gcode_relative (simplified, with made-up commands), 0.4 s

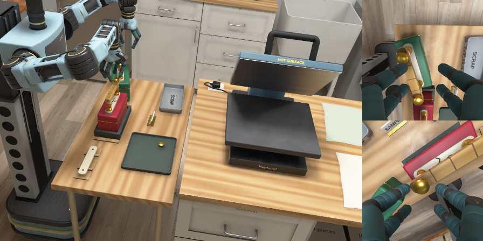R 342 34 217, 0 0 -100, -54 -84 0, 36, tips 19 -26 131, 19 26 131, -19 26 131, -19 -26 131. L 353 270 254, 0 0 -100, 100 0 0, 44, tips 19 30 131, 19 -30 131, -19 -30 131, -19 30 131. Base. Camera 736 -1334 1090, -4 79 -61, 99 12 9

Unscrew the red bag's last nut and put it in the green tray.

T1 G91 G1 X14.3 Y6.4 Z0.1 A-0.3 B0.1 C-50.5 S36.1
T2 G91 G1 X0.0 Y0.0 Z0.0 A0.0 B0.0 C0.0 S43.8
